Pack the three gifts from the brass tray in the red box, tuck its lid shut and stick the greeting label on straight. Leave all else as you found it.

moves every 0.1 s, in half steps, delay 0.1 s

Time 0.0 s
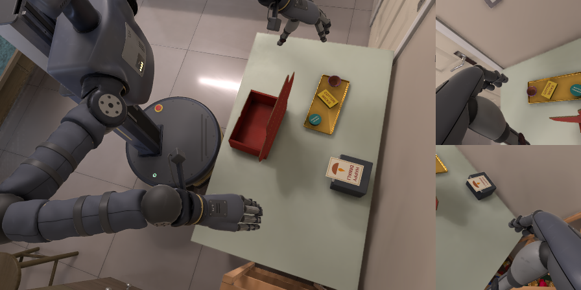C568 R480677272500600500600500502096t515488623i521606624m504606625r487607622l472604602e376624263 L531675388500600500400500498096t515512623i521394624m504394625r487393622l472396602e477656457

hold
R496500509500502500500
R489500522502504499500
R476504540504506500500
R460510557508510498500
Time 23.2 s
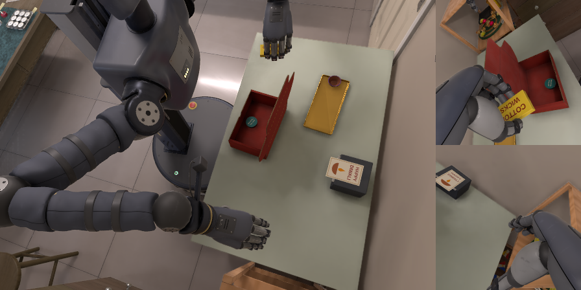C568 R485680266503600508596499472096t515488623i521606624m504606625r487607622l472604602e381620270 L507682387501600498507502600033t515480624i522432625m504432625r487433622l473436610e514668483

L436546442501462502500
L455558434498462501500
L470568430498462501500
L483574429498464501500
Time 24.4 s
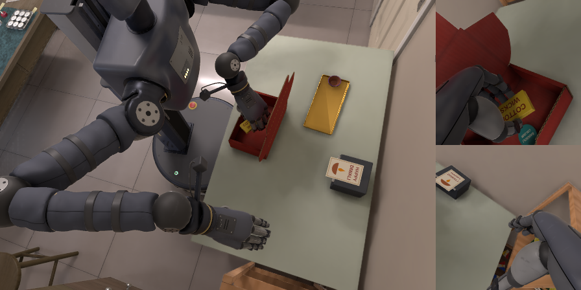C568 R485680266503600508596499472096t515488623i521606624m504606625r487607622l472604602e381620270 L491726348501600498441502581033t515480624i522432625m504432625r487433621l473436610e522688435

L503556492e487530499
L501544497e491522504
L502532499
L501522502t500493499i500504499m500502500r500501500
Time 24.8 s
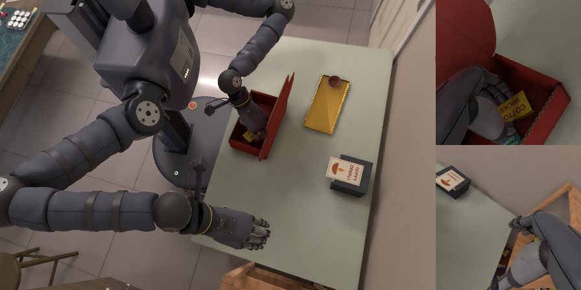C568 R485680266503600508596499472096t515488623i521606624m504606625r487607622l472604602e381620270 L492739345501600498437502578033t514480624i521432625m503432625r488433621l473436610e520695434

Lt501500500i500499500m501500500r500501500
L500502500t500501500i500498500m500499500r500499500l500498500
Lt500502500i500497500m500497500r500497500l500497500
Lt500503500i500496500m500496500r500495500l500495500
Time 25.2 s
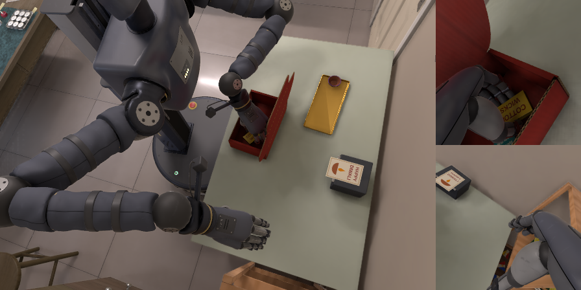C568 R485680266503600508596499472096t515488623i521606624m504606625r487607622l472604602e381620270 L492742345501600498437502578036t515482624i522431625m504432626r488432621l473436610e519696435

Lt500504500i500494500m500493500r500492500l500491500
Lt500503500l500488500
Lt500501500
Lt501499500
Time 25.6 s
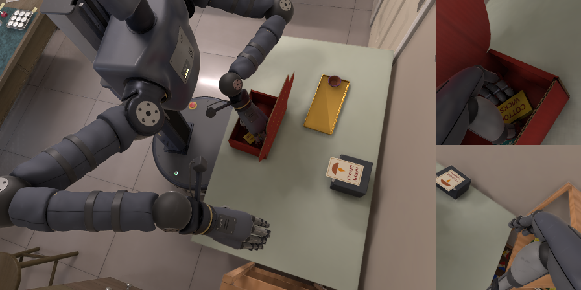C568 R485680266503600508596499472096t515488623i521606624m504606625r487607622l472604602e381620270 L492742345501600498437502578046t514485624i522425625m503425626r488425622l473426610e519696435

Lt501497500
hold
Lm501500500
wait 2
L499484503t500508500i499492500m500492500r500492500l500492500
L499464503t500510500i499490500m500490500r500490500l500490500
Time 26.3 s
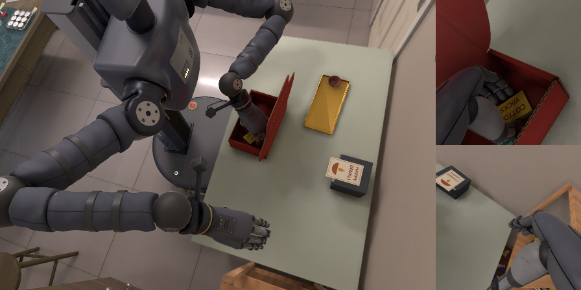C568 R485680266503600508596499472096t515488623i521606624m504606625r487607622l472604602e381620270 L492742345501600498437502578044t515482624i522424625m504424626r488423621l473422610e519696435

L495442509
L490426517501498502500i500496500e515464494
L486418530504498505500e516456497
L482420540508498508500e516458502
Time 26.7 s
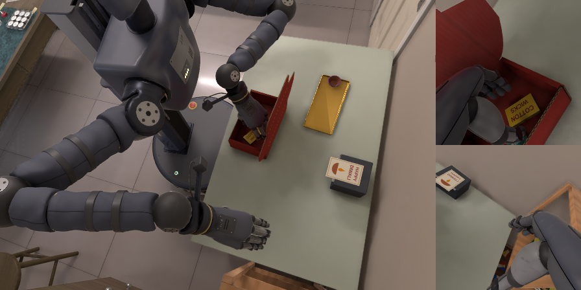C568 R485680266503600508596499472096t515488623i521606624m504606625r487607622l472604602e381620270 L491731347501600498437502577063t515492624i521414626m504414626r488414621l473411609e521691434

L480424556508498508500
L482426571508498509500
L493430581507496512500e510456550
L508434586507496510500l500499500e513432577
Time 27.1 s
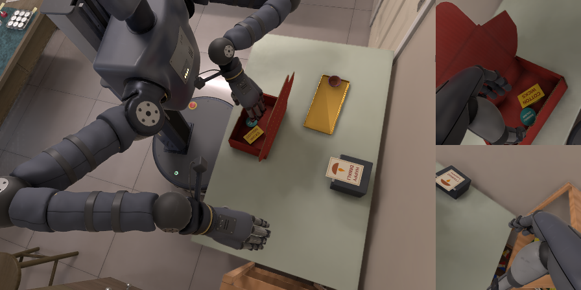C568 R485680266503600508596499472096t515488623i521606624m504606625r487607622l472604602e381620270 L487714359495600503436495576064t515492624i521414626m504414626r488414621l473412609e524683437

L527438584506496508500e505430598
L542440580506496508500
L556446576503498507500
L565452572502498506500
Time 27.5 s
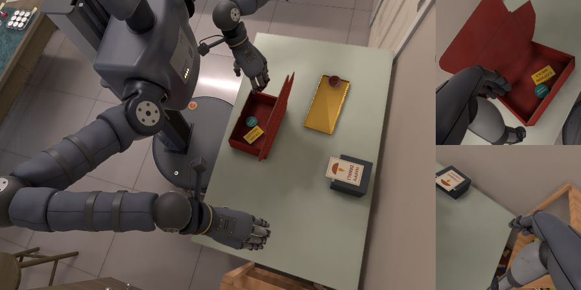C568 R485680266503600508596499472096t515488623i521606624m504606625r487607622l472604602e381620270 L492700377489599507434487574064t515492624i521414626m504414626r488414621l473412609e525670457

L577460565499498503500
L587468557498498501500
L596482548497498499500
L601496540497498497500
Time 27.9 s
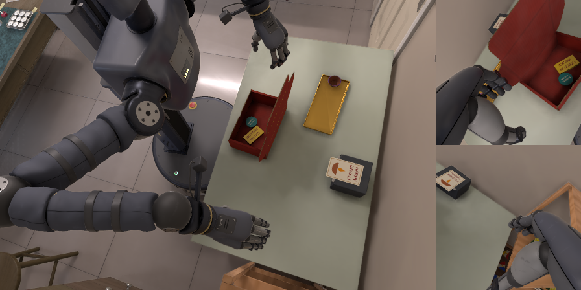C568 R485680266503600508596499472096t515488623i521606624m504606625r487607622l472604602e381620270 L508691391486599506433486573064t515493624i521414626m504414626r488414621l473412609e516668480

L601514529498498496500e476526530
L601528518498498494500
L597544509496500491500
L592556502496500491500
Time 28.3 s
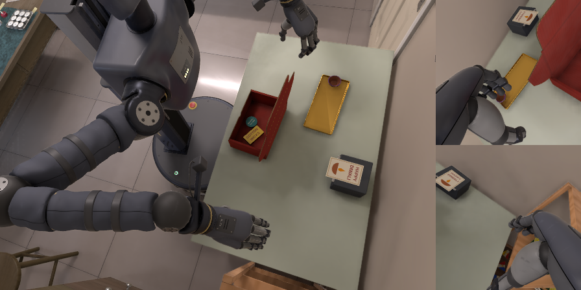C568 R485680266503600508596499472096t515488623i521606624m504606625r487607622l472604602e381620270 L529693397488599504432489573064t515493624i521414626m504414626r488414621l473412609e510672488

L586564494496500491500
L581570487495500489500
L575576483495500489500
L570580481496500491500
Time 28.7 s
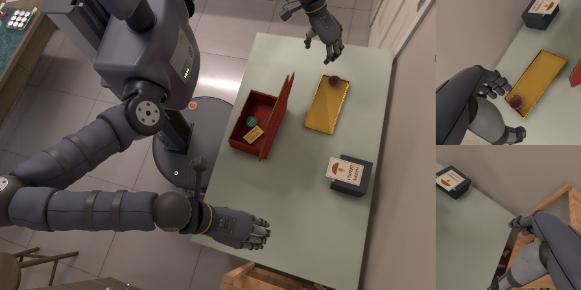C568 R485680266503600508596499472096t515488623i521606624m504606625r487607622l472604602e381620270 L551708397495600500432496573064t515493624i521414626m504414626r488414621l473412609e509681486

L563584480496500491500
L552582480496500491500
L535566485e502522484
L518544490498500496500e501512491
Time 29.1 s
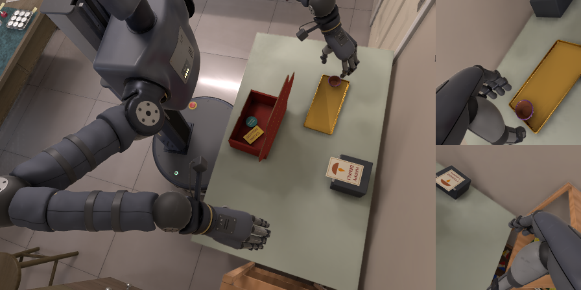C568 R485680266503600508596499472096t515488623i521606624m504606625r487607622l472604602e381620270 L563724393500600498432501573064t515493624i521414626m504414626r488414621l473412609e510688482

L506520493
L498508496
hold
hold
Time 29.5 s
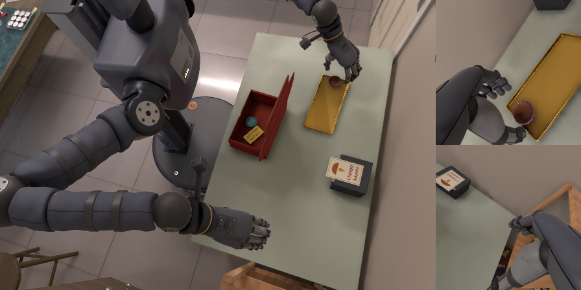C568 R485680266503600508596499472096t515488623i521606624m504606625r487607622l472604602e381620270 L566730392502600498432503573064t515493624i521414626m504414626r488414621l473412609e510689481

L499514498
L499528498502502499500
L499538498
L499540498
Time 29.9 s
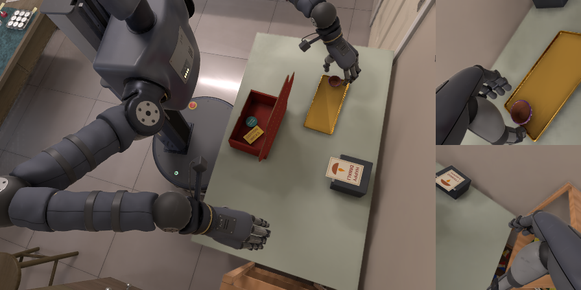C568 R485680266503600508596499472096t515488623i521606624m504606625r487607622l472604602e381620270 L566734392502600498432503574064t515493624i521414626m504414626r488414621l473412609e509691480

L497538499
L498530501
L500516500
hold
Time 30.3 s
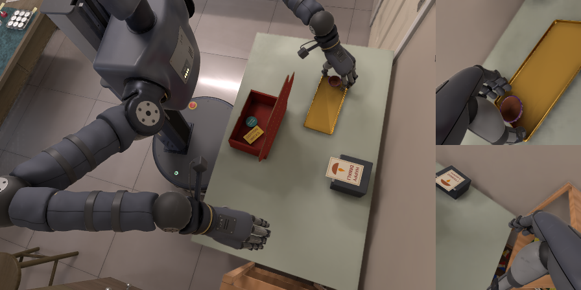C568 R485680266503600508596499472096t515488623i521606624m504606625r487607622l472604602e381620270 L565741392502600498432503574064t515493624i521414626m504414626r488414621l473412609e508694480

hold
Lt500495500i500503500m500504500r500504500l500502500
Lt500494500i500504500m500505500r500505500
Li500504500m500505500r500505500
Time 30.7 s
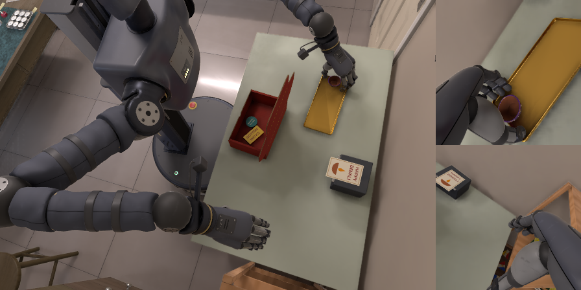C568 R485680266503600508596499472096t515488623i521606624m504606625r487607622l472604602e381620270 L565741392502600498432503574060t515490624i521415626m504416626r488416621l473414610e508694480

Lt500495500i500504500m500505500r500505500l499498499
Li500505500m500506500r500505500l499497498
Lt500496500i500505500m500506500r500505500l499497498
Lt500496500i500505500m500506500r500505500l499492498
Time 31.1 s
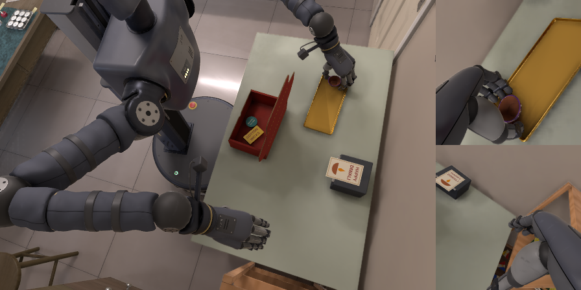C568 R485680266503600508596499472096t515488623i521606624m504606625r487607622l472604602e381620270 L565741392502600498432503574048t515485624i521421626m504423626r488422622l473417611e508694480

Lt500496500i500505500m500506500r500505500
Lt500496500i500506500m500506500r500505500
Lt500496500i500506500m500506500r500505500
Lt499501500i500506500m500501499r500505500
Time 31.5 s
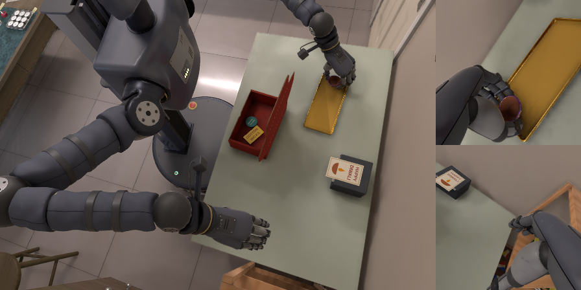C568 R485680266503600508596499472096t515488623i521606624m504606625r487607622l472604602e381620270 L566741392502600498432503574038t516481624i521428626m504429626r488428622l472410609e508694480

Li500506500r500505500
Lt500498500i500501500m500503499r500506500
Lt501490499i500502499m500504499
Lt501487498i500503498
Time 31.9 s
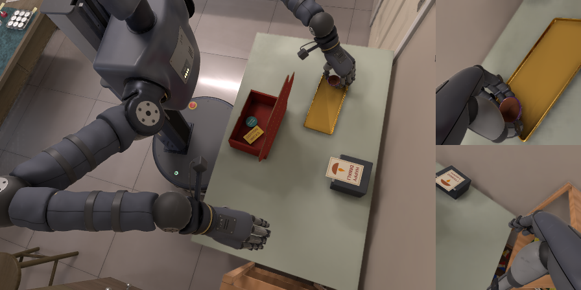C568 R485680266503600508596499472096t515488623i521606624m504606625r487607622l472604602e381620270 L566741392502600498432503574036t515482625i521431626m504431625r488436622l472409609e508694480

Lt501489498i500504499m500504499
L500496500m500505499
L500482500i500505499
L501466502t500492499
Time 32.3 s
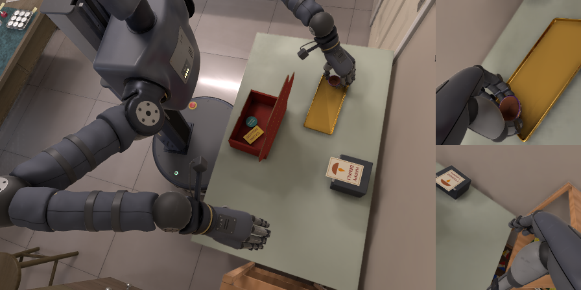C568 R485680266503600508596499472096t515488623i521606624m504606625r487607622l472604602e381620270 L565741392502600498432502574035t516480624i521431625m504430626r488437622l472409609e508694480

L500460500
L500462500
L500476500
L500490500
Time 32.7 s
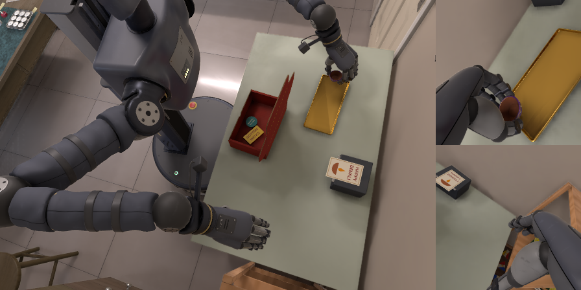C568 R485680266503600508596499472096t515488623i521606624m504606625r487607622l472604602e381620270 L566733392502600498432503574035t516481624i521432625m504431626r488437622l472409609e509691481

L500498500
hold
L500498500
L497486497
L495466493500502500500
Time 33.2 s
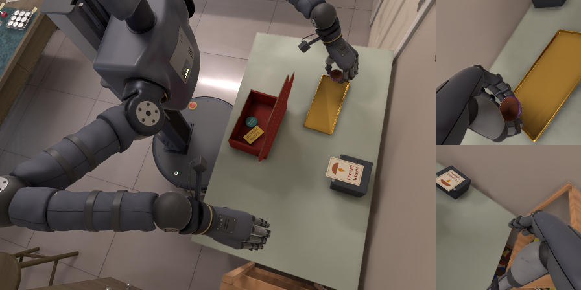C568 R485680266503600508596499472096t515488623i521606624m504606625r487607622l472604602e381620270 L566732392502600498432503574035t516481624i521432625m504431626r488437622l472409609e509691481

L487438486
L478418479501504502500
L472404475502506504500
L469402472503506503500e528454479
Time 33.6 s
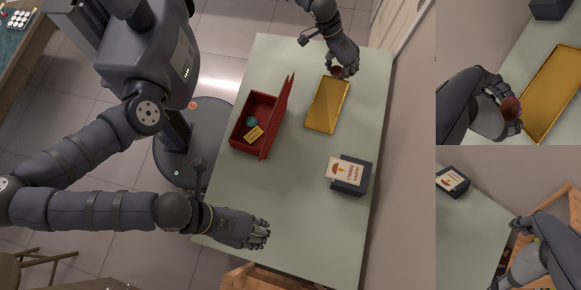C568 R485680266503600508596499472096t515488623i521606624m504606625r487607622l472604602e381620270 L563720389502600498434502575035t516481624i521432625m504431626r488437622l472409609e512687479

L466402471503506503500e527452478
L462404471503506503500e526454474
L457406470503506503500e525452472
L453410470503506503500
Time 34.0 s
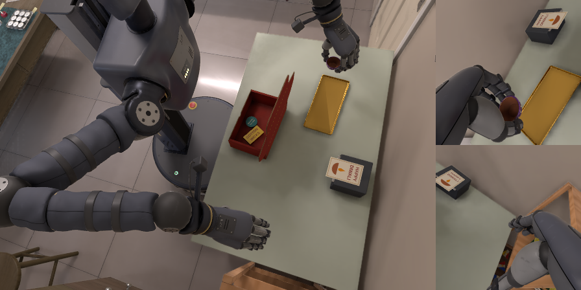C568 R485680266503600508596499472096t515488623i521606624m504606625r487607622l472604602e381620270 L555699383499600500437499578035t516481624i521432625m504431626r488437622l472409609e518677474

L448414470503506503500
L442418470503506501500
L431424471503504501500
L421434473503504503500
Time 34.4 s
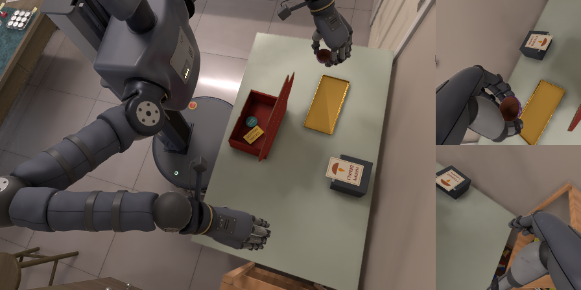C568 R485680266503600508596499472096t515488623i521606624m504606625r487607622l472604602e381620270 L544680377498600503441497580035t516481624i521432625m504431626r488437622l472409609e522667467

L411452475505506502500t500489498m500506498
L404470478507504501500t500488498
L397490483504502500500t500486497i500506499l500501500
L397508487504502500500
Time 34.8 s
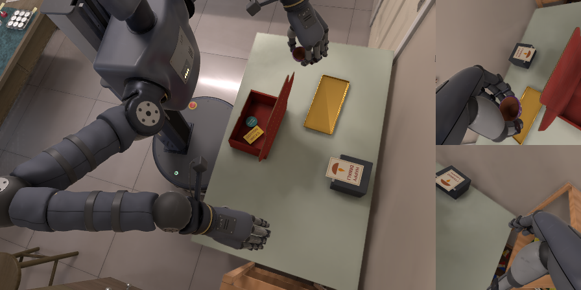C568 R485680266503600508596499472096t515488623i521606624m504606625r487607622l472604602e381620270 L525670371498600507443493582034t516480624i521432625m504431625r488437622l472409609e525658458

L400528490504502500500
L404542493504502498500i499506499m501507498l500502500
L411556494e502488469
L420568497502498499500e502484475
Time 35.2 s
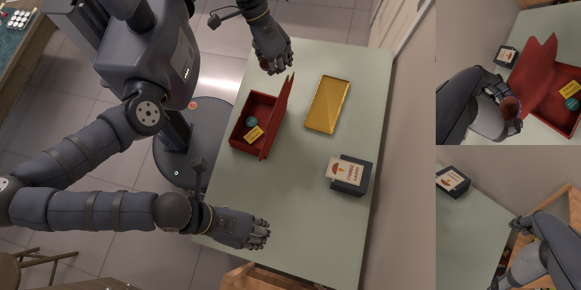C568 R485680266503600508596499472096t515488623i521606624m504606625r487607622l472604602e381620270 L501676369499600510444492583034t516479624i521431625m504431626r488437622l472412609e527655449

L438582498499498498500e503508477
L455592497497498497500t500488498l500501500e505540476
L483598496493496499500t499490499i500505499e501562497
L509602496491496499500t499491499m500506498l500501500e493574520
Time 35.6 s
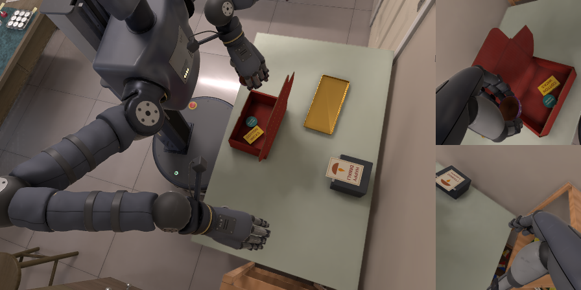C568 R485680266503600508596499472096t515488623i521606624m504606625r487607622l472604602e381620270 L489695368501600508443494582034t516480624i521431626m504431626r488437622l473413609e527661445

L528602495491496499500i500504499l500501500e489586540
L537596495491498499500t500488498i500504499e481590552
L540596496491498499500t500487498i500505499m500506498l500501500e475582554
L538592497491496499500t500486497l500501500e475562550
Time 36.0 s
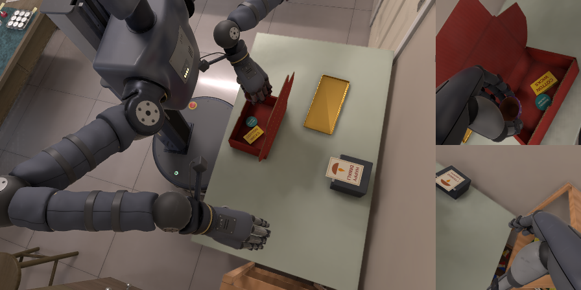C568 R485680266503600508596499472096t515488623i521606624m504606625r487607622l472604602e381619270 L494714367501600503441498581034t515480625i521432625m504431625r488437622l473415609e525675452

L530586498493498499500l500501500
L522576500m500507498l500501500
L511560500t500488498l500501500
L504546500
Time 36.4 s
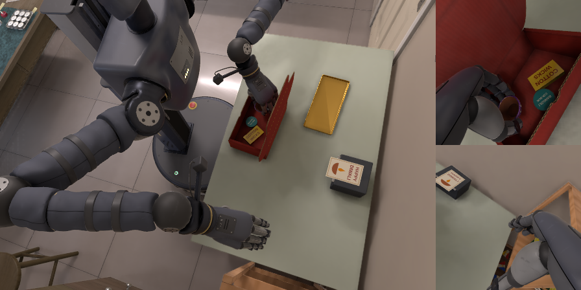C568 R485680266503600508596499472096t515488623i521606624m504606625r487607622l472604602e381620270 L500734366501600498440502580034t515480624i521431626m504431625r488437622l473416609e519689461

L502534499
L500526500t500491498i500504499m501505498l500501500
L500514500t500497500i500501500m500502500l500501500
Lt500501500i500499500m500499500r500499500l500499500
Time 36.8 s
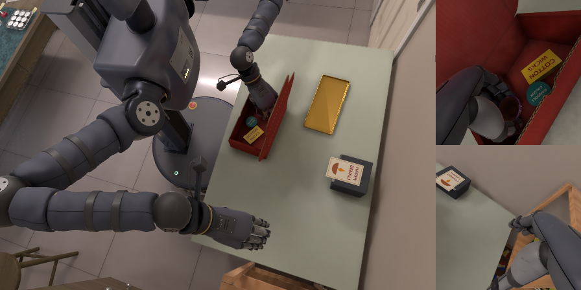C568 R485680266503600508596499472096t515488623i521606624m504606625r487607622l472604602e381620270 L501741366501600498440502580034t515480624i521431626m504431625r488437622l473417609e518692461

Lt500502500i500498500m500498500r500497500l500497500
Lt500502500i500496500m500497500r500496500l500495500
Lt500503500i500496500m500496500r500495500l501497500
Lt500507500i500490500m500490500r500485500l501496500
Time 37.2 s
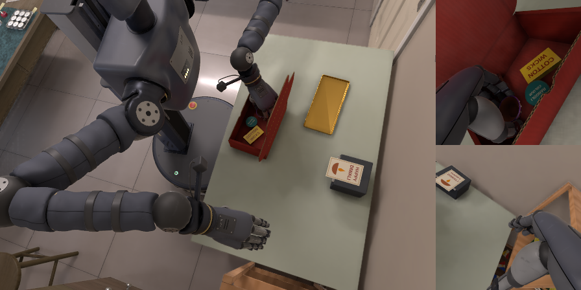C568 R485680266503600508596499472096t515488623i521606624m504606625r487607622l472604602e381620270 L501741366501600498440502580039t515483625i521429626m504428626r488434622l472414609e517692461

Lt500504500r500487500l500499500
Lr500490500
Lm500499500l499500500
Ll499501500
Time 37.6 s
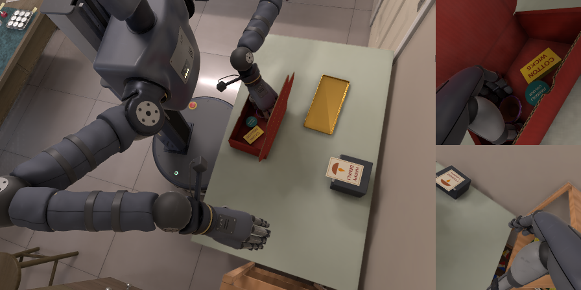C568 R485680266503600508596499472096t515488623i521606624m504606625r487607622l472604602e381620270 L501741366502600498440502580054t515487625i521420626m504419626r488420622l473412609e517692461

Ll500505500
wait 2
L498484501
L496466500500498500500t500496500i500504500m500505500r500504500l500504500e510482493
L490444498501498502500t500488500i500512500m500513500r500512500l500512500e517470484
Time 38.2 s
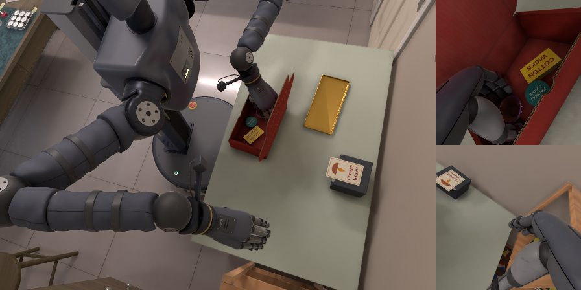C568 R485680266503600508596499472096t515488623i521606624m504606625r487607622l472604602e381620270 L501740366501600498440502580054t515487625i521419626m504419626r488419622l472416609e518692461

L483430496502496506500i500512500l500512500e522462475
L474424496502496510500t500496499i500502499m500501499l500506500e521460467
L465420493503494512500t500492498i500504499m500502499l500502500
L456416493504490516500t500501500i500501500r500501500
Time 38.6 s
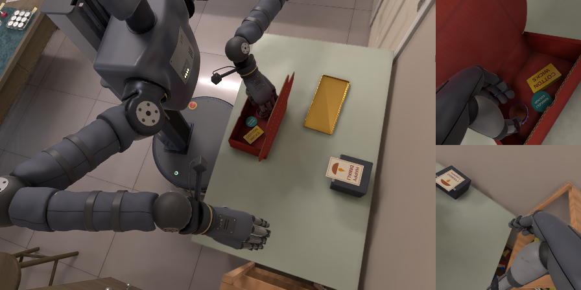C568 R485680266503600508596499472096t515488623i521606624m504606625r487607622l472604602e381620270 L497726365498600499438499578032t515477624i521430625m504430626r488430622l472428609e522684457

L449410493506488519500t500497500i500504500m500504500
L451408497508484523500t500494499i500505499m500504499
L456408503507482527500t500499500i500501500m500500501e512430451
L478408514506480530500i500498501m500499501e509416492
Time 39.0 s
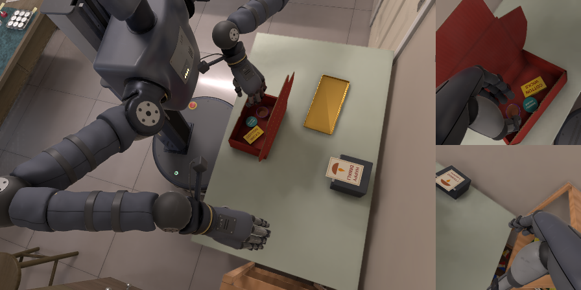C568 R485680266503600508596499472096t515488623i521606624m504606625r487607622l472604602e381620270 L486707364484599502431488572025t515473624i521433625m504433625r488431622l472429609e526676443

L505408526504478529500
L538420538499478524500t500502501i500499500m500499500
L565434546499480518500
L582448550497482514500
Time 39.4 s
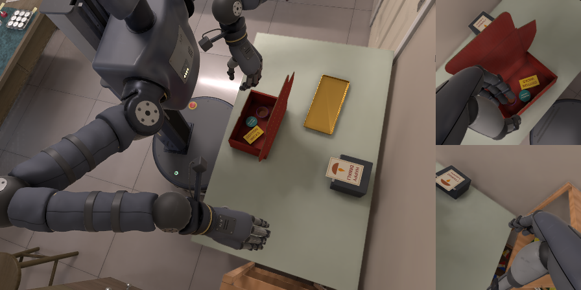C568 R485680266503600508596499472096t515488623i521606624m504606625r487607622l472604602e381619270 L486688369465594500425472560028t515474624i521432626m504432626r488431622l472429609e527663448

L589458551498484510500
L593468550496486506500
L596474546496486502500
L597482544495486498500
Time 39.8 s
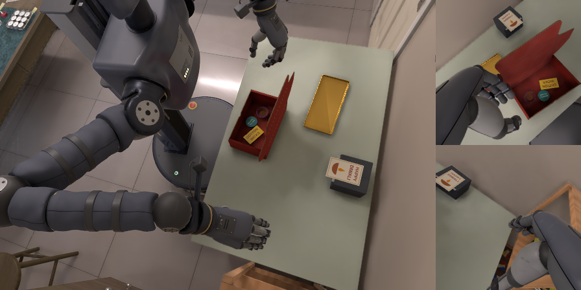C568 R485680266503600508596499472096t515488623i521606624m504606625r487607622l472604602e381619270 L507677381458590492420467550029t515475625i521432625m504431626r488431622l472429609e521663470

L598488541496484495500
L600496540494484492500
L600504536495484489500
L600514531494482485500
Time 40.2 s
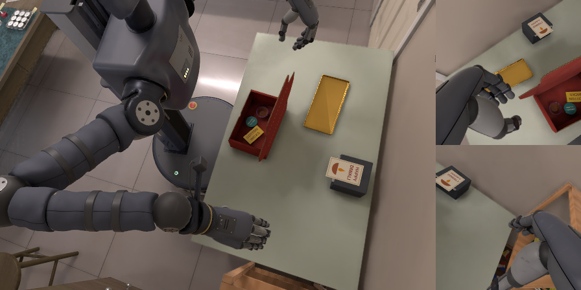C568 R485680266503600508596499472096t515488623i521606624m504606625r487607622l472604602e381619270 L528675390463591484414472542029t515475625i521432625m504431626r488431622l472429609e517665479

L599522528494480481500
L594528521495480478500
L585530516495482478500e491526510
L563524510497486482500e493528505
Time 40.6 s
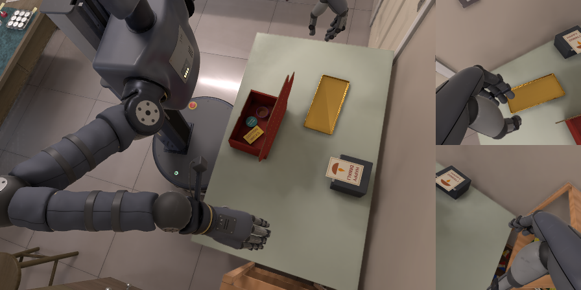C568 R485680266503600508596499472096t515488623i521606624m504606625r487607622l472604602e381619270 L547679395476594477407484532029t515475625i521432625m504431626r488431622l472429609e515668482

L540516507497492488500e495516504
L518506501497496493500
hold
hold
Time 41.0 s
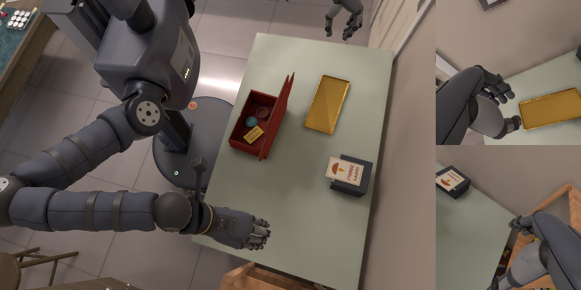C568 R485680266503600508596499472096t515488623i521606624m504606625r487607622l472604602e381620270 L558683396486595473404493526029t515475625i521432625m504431626r488431622l472429609e514672483

hold
B499500500
B493500497
B481500492
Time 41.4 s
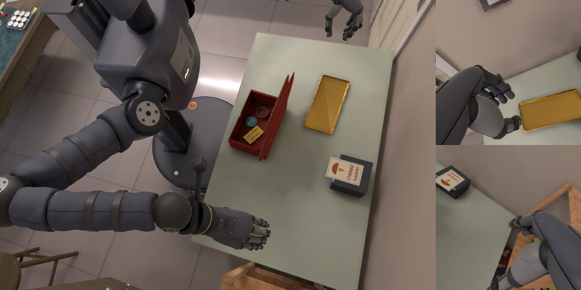C568 R485680266503600508596499472096t515488623i521606624m504606625r487607622l472604602e381620270 L558683396487595473403494525029t515475625i521432625m504431626r488431622l472429609e513672484

B467500486
B455501483
B446501479
B441501477
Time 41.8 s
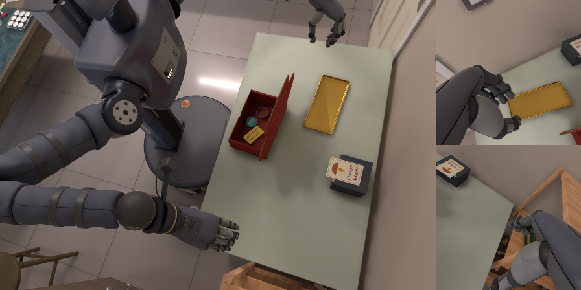C568 R463680266503600508594500467096t515488623i521606624m504606625r487607622l472604602e363620275 L543683392485595474405494531029t515475625i521432625m504431626r488431622l472429609e505672482

R498500501 L500500500 B439501476
B440501474
B444501475
B452501478
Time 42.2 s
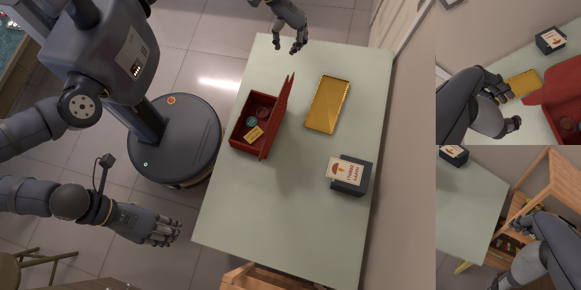C568 R428680269504600507592499460096t515488623i521606624m504606625r487607622l472604602e329620285 L517683389483595475407494537029t515475625i521432625m504431626r488431622l472429609e487672481

B463500483
L506504501 B476500490
L506504501501500502500 B490500495
hold
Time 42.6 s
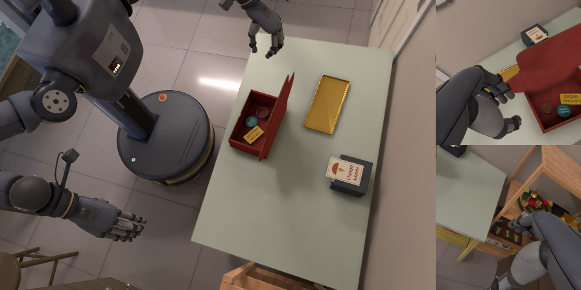C568 R409680272505600507590499456096t515488623i521606624m504606625r487607622l472604602e308620294 L503683388483595475409494541029t515475625i521432625m504431626r488431622l472429609e475672481

R506502498
hold
hold
hold
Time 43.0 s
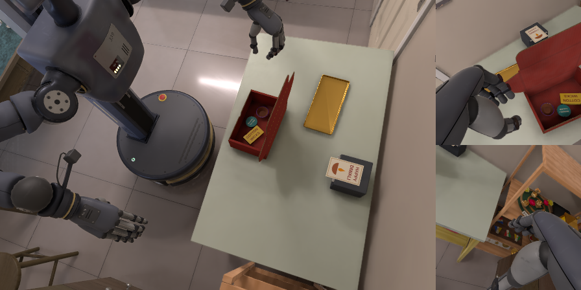C568 R409680271504600507590499456096t515488623i521606624m504606625r487607622l472604602e308620294 L503683387482595476409493541029t515475625i521432625m504431626r488431622l472429609e475672481

hold
hold
hold
hold
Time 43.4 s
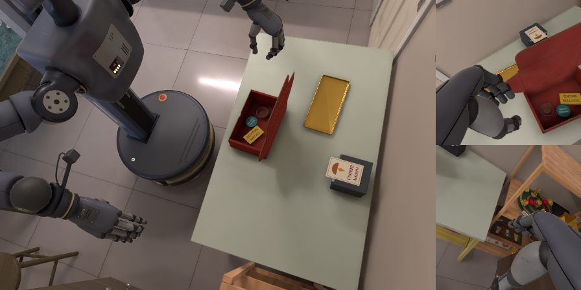C568 R409680271504600507590499456096t515488623i521606624m504606625r487607622l472604602e307620294 L503683387482595476409493542029t515475625i521432625m504431626r488431622l472429609e475672481

R511498491503496498500 L500500500
R526498478506492494500t500504501i500496501m500496500r500496500l500497502 L503502498
R547498458510486489500t500512501i500488501m500488500r500488500l500491505 L507504496
R566498443515480486500i500486501m500488500r500488500 L508504495
